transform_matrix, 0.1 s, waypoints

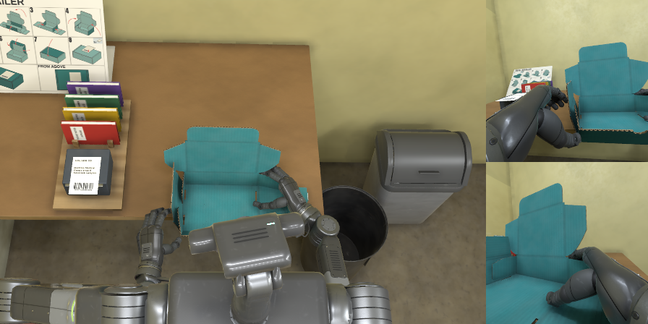R 487 -70 829, 33 81 -48, 81 2 59, 76, tips 30 6 124, 21 97 125, 4 97 125, -12 97 122, -28 96 106. L 348 170 875, 68 -43 -59, -73 -34 -59, 67, tips 15 -6 124, 21 -89 125, 4 -88 125, -12 -88 122, -27 -90 109. Base. Camera -318 75 2420, 49 -5 -87, -2 -100 5
right matrix: -0.489 0.806 0.332 0.487 0.584 0.019 0.812 -0.070 0.648 0.591 -0.480 0.829; gripper: 0.076; thumb: 0.030 0.006 0.124; index: 0.021 0.097 0.125; middle: 0.004 0.097 0.125; ring: -0.012 0.097 0.122; little: -0.028 0.096 0.106
left matrix: -0.050 -0.729 0.682 0.348 -0.837 -0.343 -0.427 0.170 0.545 -0.592 -0.593 0.875; gripper: 0.067; thumb: 0.015 -0.006 0.124; index: 0.021 -0.089 0.125; middle: 0.004 -0.088 0.125; ring: -0.012 -0.088 0.122; little: -0.027 -0.090 0.109
base: 0.000 0.000 0.000

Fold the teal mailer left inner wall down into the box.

right matrix: -0.494 0.804 0.331 0.482 0.595 0.035 0.803 -0.071 0.634 0.593 -0.496 0.817; gripper: 0.092; thumb: 0.013 -0.014 0.119; index: 0.021 0.093 0.126; ring: -0.012 0.098 0.122; little: -0.028 0.098 0.105
left matrix: -0.020 -0.734 0.679 0.350 -0.893 -0.292 -0.342 0.152 0.449 -0.614 -0.649 0.875; gripper: 0.066; thumb: 0.016 -0.006 0.124; index: 0.021 -0.088 0.125; middle: 0.004 -0.087 0.125
base: 0.000 0.000 -0.001
